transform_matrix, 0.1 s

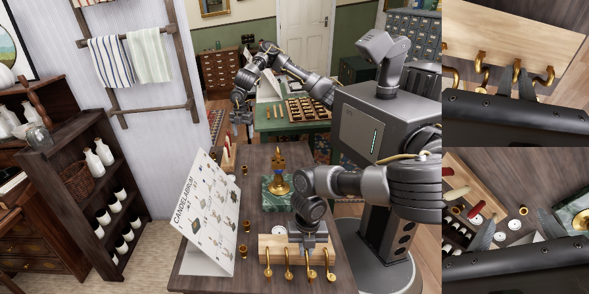R 499 -339 203, 0 0 -100, -73 68 0, 76. L 477 261 74, 0 0 -100, -95 31 0, 13. Base. Camera 728 692 780, -9 -85 -51, -97 19 -15
right matrix: -0.682 -0.732 0.000 0.499 -0.732 0.682 0.003 -0.339 -0.002 0.002 -1.000 0.203; gripper: 0.076
left matrix: -0.313 -0.950 -0.002 0.477 -0.950 0.313 0.004 0.261 -0.004 0.003 -1.000 0.074; gripper: 0.013
base: 0.000 0.000 0.000

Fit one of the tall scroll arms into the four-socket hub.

right matrix: -0.682 -0.731 0.000 0.499 -0.731 0.682 0.003 -0.339 -0.002 0.002 -1.000 0.203
left matrix: -0.313 -0.950 0.001 0.477 -0.950 0.313 0.003 0.261 -0.003 0.000 -1.000 0.073; gripper: 0.000
